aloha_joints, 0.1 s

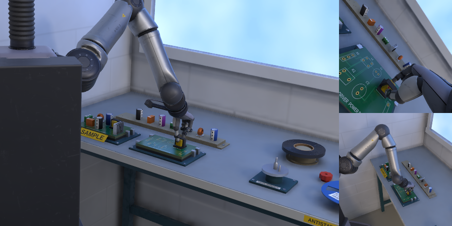R joints 139 34 -72 127 -50 47 44, 174 -524 58, 0 0 -100, 59 -81 0, 12, tips 13 22 104, 13 56 105, 5 38 52, -9 36 47. Torso joints 831. Base. Camera -1438 174 715, 88 -36 -31, -36 -93 6
[2.431, 0.594, -1.260, 2.212, -0.880, 0.821, 0.769, 0.15, 0.013, 0.022, 0.104, 0.013, 0.056, 0.105, 0.005, 0.038, 0.052, -0.009, 0.036, 0.047, 0.831, 0.000, 0.000, 0.000]

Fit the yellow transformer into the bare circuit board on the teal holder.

[2.439, 0.581, -1.269, 2.219, -0.892, 0.818, 0.780, 0.00, 0.014, 0.033, 0.101, 0.015, 0.045, 0.103, 0.005, 0.038, 0.052, -0.009, 0.036, 0.047, 0.831, 0.000, 0.000, 0.001]
